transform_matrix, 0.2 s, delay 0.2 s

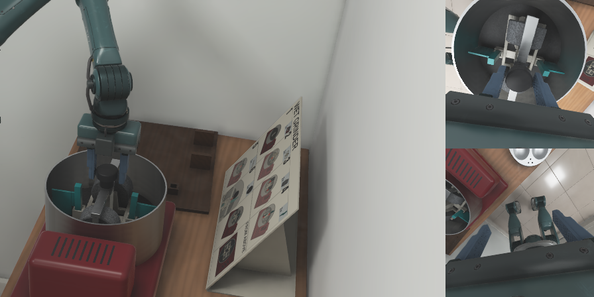R 347 20 1169, 0 -1 -100, 0 -100 1, 110. L 381 320 1010, 0 0 -100, 87 50 0, 48. Base. Camera 1137 -524 1907, -42 70 -58, 80 58 12
right matrix: 1.000 0.000 0.000 0.347 0.000 -1.000 -0.012 0.020 0.000 0.012 -1.000 1.169; gripper: 0.110
left matrix: -0.502 0.865 -0.004 0.381 0.865 0.502 0.001 0.320 0.003 -0.003 -1.000 1.010; gripper: 0.048
base: 0.000 0.000 0.000

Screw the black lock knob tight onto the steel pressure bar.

left gripper: 0.032
